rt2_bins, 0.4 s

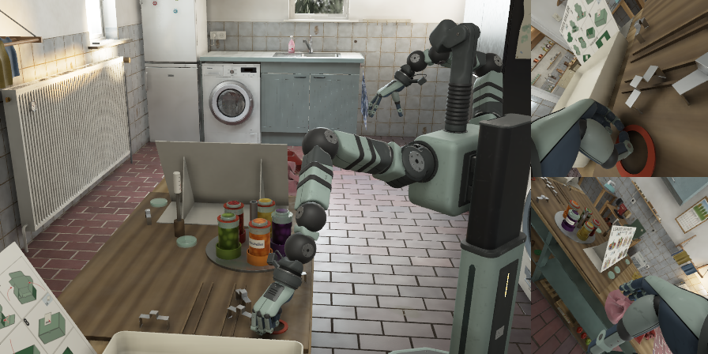R 353 -57 333, 0 -1 -100, 63 78 -1, 81, tips 13 -10 103, 18 89 104, 3 90 105, -11 90 102. L -8 774 12, -1 0 -100, 12 -99 0, 0, tips 14 -30 91, 16 -45 92, 6 -37 55, -8 -34 50. Base. Camera -816 1450 720, 73 -61 -31, -64 -77 0

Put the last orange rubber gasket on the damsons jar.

0 128 128 128 128 128 128 0 128 128 128 128 128 128 128 128 128 128 128 128 128 127 141 128 128 128 254 128 128 128 128 128 128 128 127 127 128 127 126 128 128 128
